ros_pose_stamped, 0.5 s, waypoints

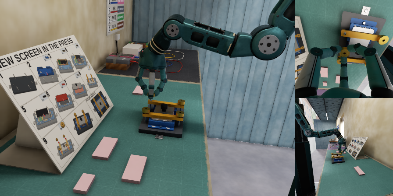R 313 402 94, -1 0 -100, -69 -72 1, 19, tips 0 -16 150, 16 9 151, -17 10 152. Base. Camera -486 620 408, 90 -23 -37, -23 -97 5
pose: {position: {x: 0.3128, y: 0.4022, z: 0.0944}, orientation: {x: 0.927, y: -0.375, z: -0.002, w: 0.003}}
gripper: {position: 0.0193}
thumb: {thumb_x: 0.0000, thumb_y: -0.0157, thumb_z: 0.1499}
index: {index_x: 0.0161, index_y: 0.0093, index_z: 0.1510}
middle: {middle_x: -0.0169, middle_y: 0.0098, middle_z: 0.1520}
base: {forward: 0.0000, left: 0.0000, turn_left: 0.000}

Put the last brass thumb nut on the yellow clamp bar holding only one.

pose: {position: {x: 0.3496, y: 0.3901, z: 0.0786}, orientation: {x: 0.926, y: -0.377, z: 0.000, w: 0.001}}
gripper: {position: 0.0176}
thumb: {thumb_x: 0.0000, thumb_y: 0.0083, thumb_z: 0.1359}
index: {index_x: -0.0199, index_y: -0.0087, index_z: 0.1230}
middle: {middle_x: 0.0201, middle_y: -0.0102, middle_z: 0.1210}
